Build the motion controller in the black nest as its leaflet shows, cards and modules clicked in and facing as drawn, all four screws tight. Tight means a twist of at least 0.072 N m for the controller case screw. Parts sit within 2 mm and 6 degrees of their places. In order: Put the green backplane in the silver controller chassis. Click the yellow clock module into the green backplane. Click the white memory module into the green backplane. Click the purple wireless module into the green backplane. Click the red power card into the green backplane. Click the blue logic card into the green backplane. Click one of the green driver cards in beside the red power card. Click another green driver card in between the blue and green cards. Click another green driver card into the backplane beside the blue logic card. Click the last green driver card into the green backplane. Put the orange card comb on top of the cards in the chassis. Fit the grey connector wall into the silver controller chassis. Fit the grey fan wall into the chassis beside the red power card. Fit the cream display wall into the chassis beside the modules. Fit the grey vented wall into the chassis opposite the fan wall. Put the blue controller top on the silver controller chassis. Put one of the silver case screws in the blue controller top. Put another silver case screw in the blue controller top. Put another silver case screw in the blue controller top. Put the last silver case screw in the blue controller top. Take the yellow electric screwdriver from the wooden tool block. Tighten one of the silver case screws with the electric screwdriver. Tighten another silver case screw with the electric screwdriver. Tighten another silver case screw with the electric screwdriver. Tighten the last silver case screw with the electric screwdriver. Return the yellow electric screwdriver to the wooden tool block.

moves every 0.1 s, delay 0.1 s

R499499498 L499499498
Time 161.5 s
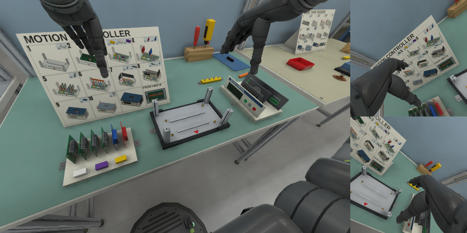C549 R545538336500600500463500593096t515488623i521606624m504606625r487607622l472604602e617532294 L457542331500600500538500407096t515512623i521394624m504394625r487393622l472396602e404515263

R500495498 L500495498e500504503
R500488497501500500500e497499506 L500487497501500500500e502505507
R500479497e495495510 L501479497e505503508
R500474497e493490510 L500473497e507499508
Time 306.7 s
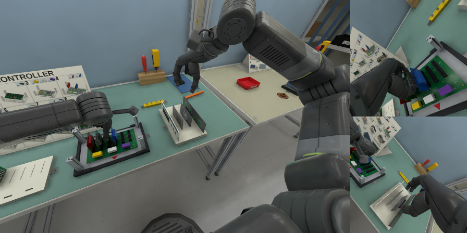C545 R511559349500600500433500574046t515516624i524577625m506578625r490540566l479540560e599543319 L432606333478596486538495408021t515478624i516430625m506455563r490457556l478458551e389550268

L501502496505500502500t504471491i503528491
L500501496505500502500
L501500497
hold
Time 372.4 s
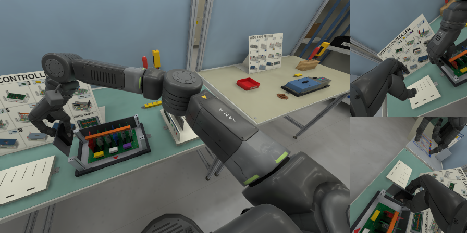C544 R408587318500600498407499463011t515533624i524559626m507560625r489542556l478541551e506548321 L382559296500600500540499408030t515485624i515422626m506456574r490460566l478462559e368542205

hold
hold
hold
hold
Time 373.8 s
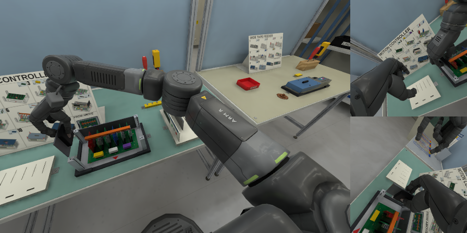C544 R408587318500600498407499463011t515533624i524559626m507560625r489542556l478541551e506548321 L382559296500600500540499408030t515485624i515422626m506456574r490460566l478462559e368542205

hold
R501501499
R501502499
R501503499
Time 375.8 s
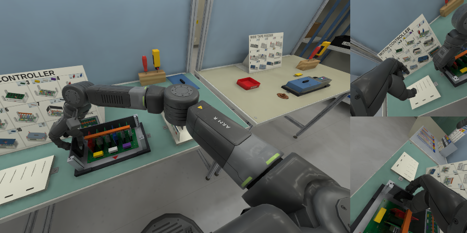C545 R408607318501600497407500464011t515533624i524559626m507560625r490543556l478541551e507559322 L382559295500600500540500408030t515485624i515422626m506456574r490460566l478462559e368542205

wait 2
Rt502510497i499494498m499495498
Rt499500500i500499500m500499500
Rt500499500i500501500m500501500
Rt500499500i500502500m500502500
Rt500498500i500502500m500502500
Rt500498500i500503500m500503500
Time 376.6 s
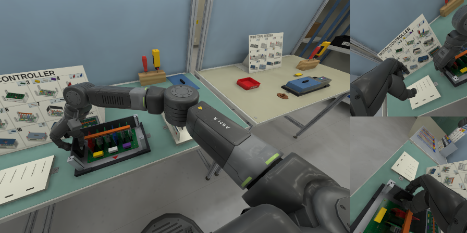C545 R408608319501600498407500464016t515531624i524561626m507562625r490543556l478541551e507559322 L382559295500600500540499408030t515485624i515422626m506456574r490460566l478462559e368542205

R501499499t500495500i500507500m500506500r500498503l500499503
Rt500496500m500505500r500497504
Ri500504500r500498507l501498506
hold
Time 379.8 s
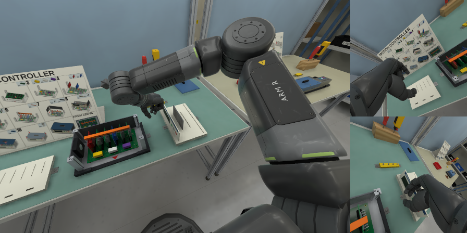C545 R480596353502600504557496582014t514532624i523561625m506561625r490540566l478539560e540525329 L382559295500600500540499408030t515485624i515422626m506456574r490460566l478462559e368542205

R533504514500532499500
R533506514501532499500e503507503
R527509512501527499500e499501500
R517510508500517500500e496498499
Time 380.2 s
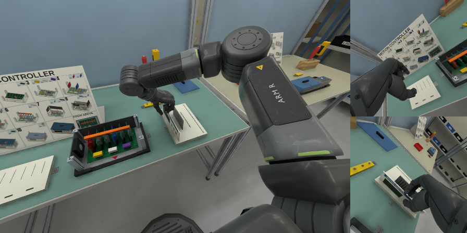C545 R494598359505600503587495548014t514532624i523561625m506561625r490540566l478539560e542528330 L382559295500600500540500408030t515485624i515422626m506456574r490460566l478462559e368542205

R509508503500508500500
R504504500500503500500
hold
R501499500
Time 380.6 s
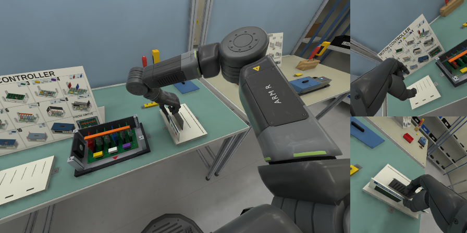C545 R497602360505600502593495538014t514532624i523561625m506561625r490540566l478539560e541528330 L382559295500600500540500408030t515485624i515422626m506456574r490460566l478462559e368542205

hold
R501500500
R501505500
R500510500
R500513500
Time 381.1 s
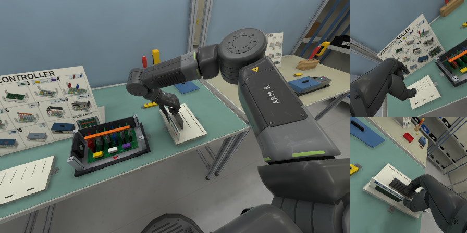C545 R496604361505600502592495538014t514532624i523561625m506561625r490540566l478539560e541529331 L382559295500600500540500408030t515485624i515422626m506456574r490460566l478462559e368542205

R501512500
R502511500
R501508500
R501505499
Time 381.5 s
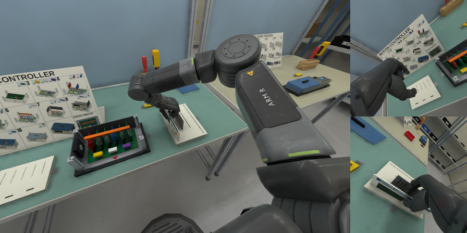C545 R496609361505600502592495538014t514532624i523561625m506561625r490540566l478539560e540532331 L382559295500600500540499408030t515485624i515422626m506456574r490460566l478462559e368542205

hold
hold
Rt501504500i500498500m500497500
Rt501506500i500496500m500495500
Ri500496500m500495500
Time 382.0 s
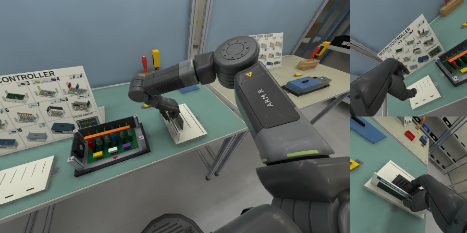C545 R496609361505600502592495538011t515534625i523560625m506560625r490540566l478539560e540533331 L382559295500600500540500408030t515485624i515422626m506456574r490460566l478462559e368542205

Rt500505500i500496500m500495500
Rt500505500i500496500m500495500
Rt500505500i500495500m500495500
Rt500500499i500495500m500500499
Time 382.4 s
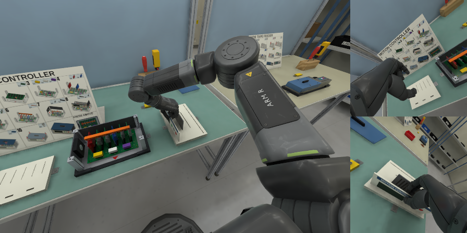C545 R496609361505600502592495538001t515539625i524555625m506555626r490540566l478539560e540533331 L382559295500600500540500408030t515485624i515422626m506456574r490460566l478462559e368542205

Rt500507498i500498499m500497498
Rt501516494i499496497m499493496r500500498l501500498
Rt502524491i498493496m499490496r500500497
R501498500t502523490i497491496m499489495r500500497l501501497
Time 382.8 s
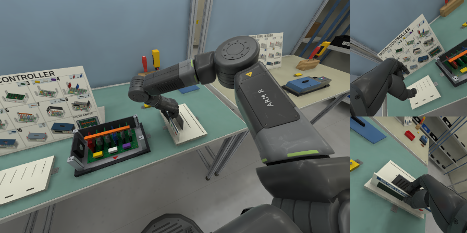C545 R496609361505600502592495538000t515541625i524554625m506554625r490540565l479539559e540533331 L382559295500600500540499408030t515485624i515422626m506456574r490460566l478462559e368542205

R501493500r500500497
R501487500i498490496r500500497l501500498
R502483499t503521491r500500497l500500498
R502484499m498488494r500500497l500500498
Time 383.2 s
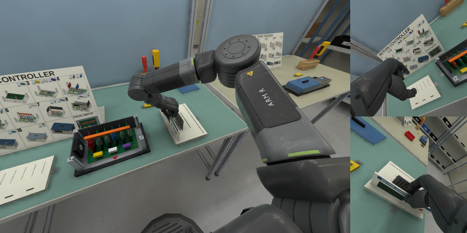C545 R496606361505600502592495538000t515542624i523554625m507554626r490540561l479540556e541531331 L382559295500600500540499408030t515485624i515422626m506456574r490460566l478462559e368542204

R501489499
R501495500r500501497l500501498
hold
hold
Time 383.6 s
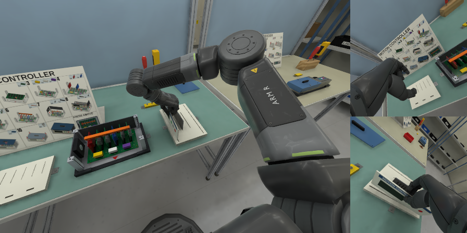C545 R496603361505600502592495538000t515541624i524554625m505553626r490541558l479541553e541530331 L382559295500600500540500408030t515485624i515422626m506456574r490460566l478462559e368542205

Rm500489494r499501499l500501498
R501494499
R501486499e500489496
R500473498500498500500t502521491r500501499
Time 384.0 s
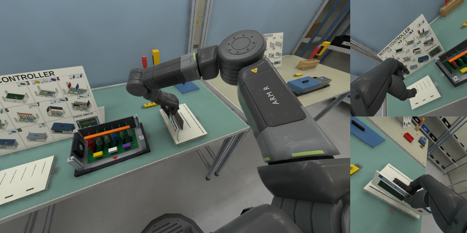C545 R496602361505600502592495538000t515541624i524554625m505553625r490542557l478542551e541528330 L382559295500600500540499408030t515485624i515422626m506456574r490460566l478462559e368542204

R497461496500496500500
R489457489500489500500
R478463479500480500500e492469484
R469475471499473499500e487470482
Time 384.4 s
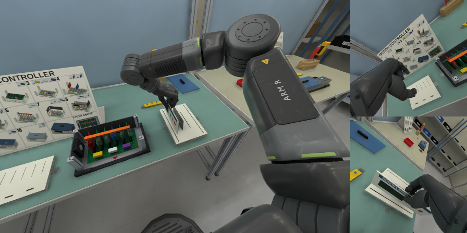C545 R493587358505600502588495548000t515541624i524554625m505553625r490542556l478542551e541518325 L382559295500600500540499408030t515485624i515422626m506456574r490460566l478462559e367542204

R465487468499470499500e486480486
R464495468499469500500
R465498469499469500500
R466498468499468500500e489501498
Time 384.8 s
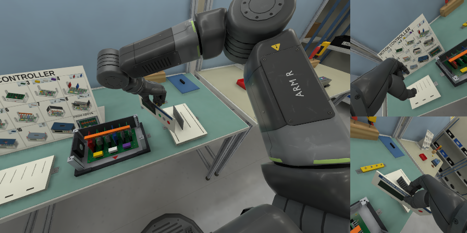C545 R478582345505600503559494580000t515541624i524554625m505553625r490542556l478542551e535512321 L382559295500600500540500408030t515485624i515422626m506456574r490460566l478462559e368542205

R466498468499469500500e489500497
R465498467499469500500
R464498468499469500500
R465497468499469500500
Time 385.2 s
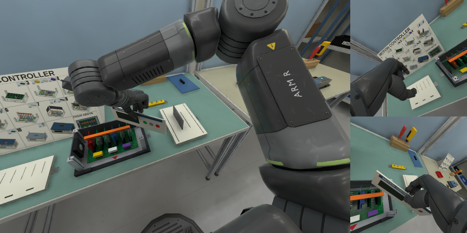C545 R463582332504600504518495598000t515541624i524554625m505553625r490542556l478542551e530512320 L382559295500600500540499408030t515485624i515422626m506456574r490460566l478462559e368542205

R466498468499469500500
R467499469499470501500e488501496
R469501472499472501500e488503497
R476503478499478501500e490505499
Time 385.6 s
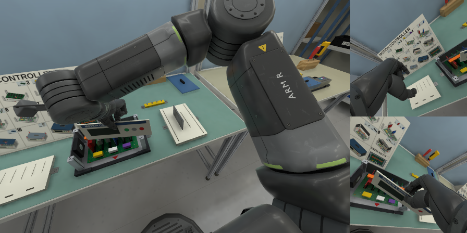C545 R448582319503600504475496597000t515541624i524554625m505553625r490542556l478542551e525513318 L382559295500600500540499408030t515485624i515422626m506456574r490460566l478462559e368542205

R485508486499486500500e491507501
R494508493500493500500
Ri497489495r500501500
hold
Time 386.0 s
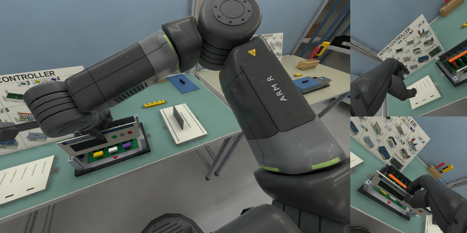C544 R442585314502600504457497590000t515541624i524554625m505553625r490542556l478542551e523515319 L382559296500600500540500408030t515485624i515422626m506456574r490460566l478462559e368542205

hold
hold
R501501499501500502500
R502504497502499503500
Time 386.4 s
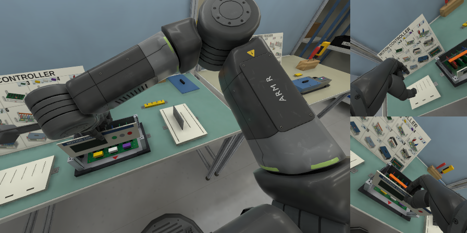C544 R442585314502600504457497590000t515541624i523554625m505553625r490543556l478542551e523515319 L382559296500600500540499408030t515485624i515422626m506456574r490460566l478462559e368542205

R502504498
R502502499501500501500
R501502500
R501503499
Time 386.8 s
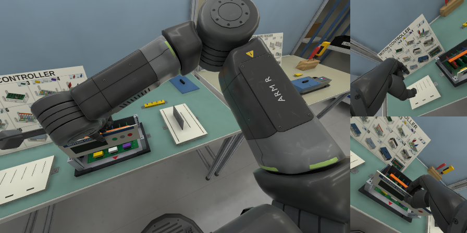C544 R442587314499600507457494590000t515541624i523554625m505553625r490543556l478542551e522516319 L382559296500600500540499408030t515485624i515422626m506456574r490460566l478462559e368542205

R501504499
R501504499
hold
hold
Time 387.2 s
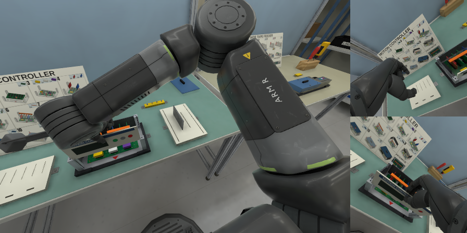C544 R442590314499600506457494590000t515541624i523554625m505553625r490543556l478542551e522517320 L382559296500600500540500408030t515485624i515422626m506456574r490460566l478462559e368542205

R502498500t501521491m500490495
hold
hold
R501505500
R501511500
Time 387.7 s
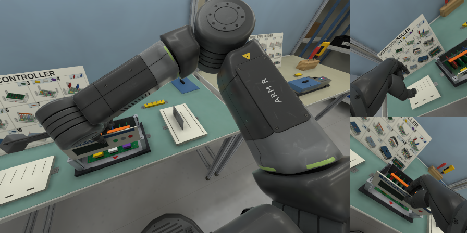C544 R442590314499600507457494590000t515541624i523554625m506553625r490543556l478542551e522517320 L382559296500600500540500408030t515485624i515422626m506456574r490460566l478462559e368542205

R501518499
R501521499500500501500e494509502
R501524499e491511501
R502524499e492512502
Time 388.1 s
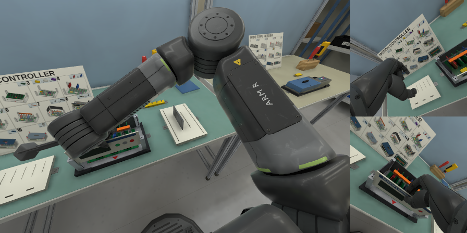C545 R442599314499600506457494590000t515541624i523554625m506553625r490543556l478542551e519521321 L382559295500600500540499408030t515485624i515422626m506456574r490460566l478462559e368542205

R502520499e492513502
R501516500e494511502
R501512500e495511502
R502508500e498510503
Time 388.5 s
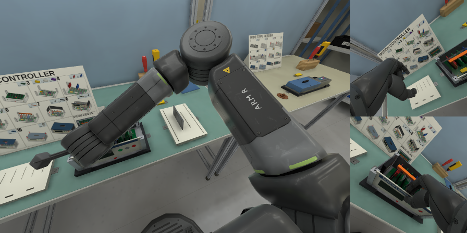C545 R442607314499600506457494590000t515541624i523554625m506553625r490543556l478542551e517526322 L382559295500600500540500408030t515485624i515422626m506456574r490460566l478462559e368542205

R502503499e499509503
Re499504501
hold
R501500500
